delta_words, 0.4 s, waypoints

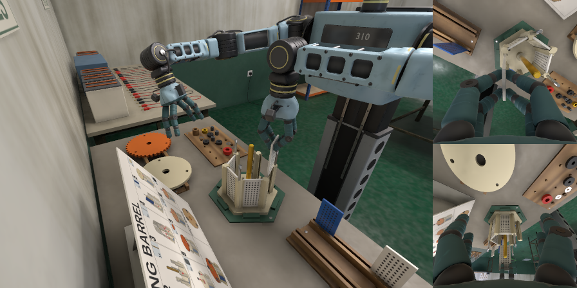R -104 331 638, 36 91 -21, 50 0 87, 112, tips 19 -66 131, 19 66 131, -19 66 131, -19 -66 131. L 154 313 496, 1 100 0, -86 1 50, 0, tips 19 6 130, 19 -8 131, -19 -7 131, -19 7 131. Base. Camera 538, 0 54 84, 100 1 0

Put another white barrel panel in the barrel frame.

R right 0t500500500i500500500m500499500r500500500 L down 8 tipaway 0t500475484i500539466m500539467r500462467
